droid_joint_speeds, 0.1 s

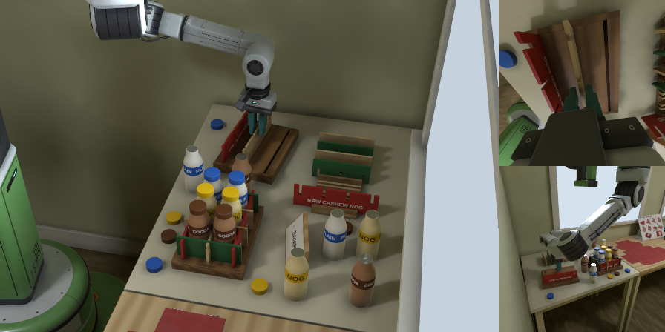R joints -97 63 108 102 -60 -80 -81, 631 233 885, 0 0 -100, 93 -36 0, 18. Torso joints 563. Base. Camera 627 -1355 2029, -1 78 -63, 100 1 0

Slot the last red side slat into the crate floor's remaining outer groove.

[0.11, 0.28, -0.16, 0.29, -0.28, -0.18, -0.11, 0.81, -0.004, 0.000, 0.000, 0.00]
